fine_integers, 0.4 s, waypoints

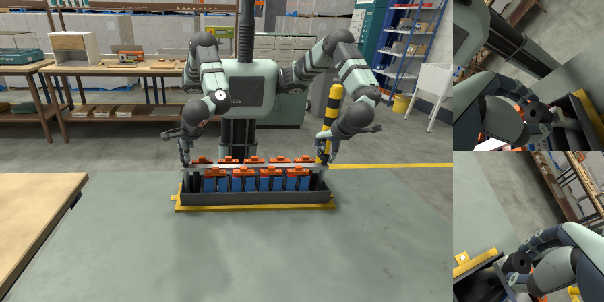R 458 -229 163, 1 -1 -100, -95 -32 -1, 29, tips 15 19 105, 20 61 106, 5 59 105, -8 36 47. L 459 226 161, 1 0 -100, 95 33 1, 29, tips 14 -17 105, 20 -58 106, 4 -58 105, -9 -36 47. Base. Camera 1181 -146 572, -88 6 -47, 6 100 2
45823,-22879,16348,-25479,18342,-200,2856,1459,1854,10481,1979,6052,10610,528,5888,10541,-819,3608,4712,45888,22558,16095,18213,25528,139,2861,1385,-1696,10476,1991,-5841,10590,433,-5794,10501,-871,-3625,4681,0,0,0

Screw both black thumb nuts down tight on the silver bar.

45784,-22687,16469,-30754,6507,-194,4608,1349,1064,10387,1986,7093,10422,524,7037,10456,-819,3408,5212,45812,22800,16096,6378,30704,26,4544,1341,-1015,10480,1997,-6768,10592,534,-6993,10525,-871,-3525,5081,-11,-4,-2
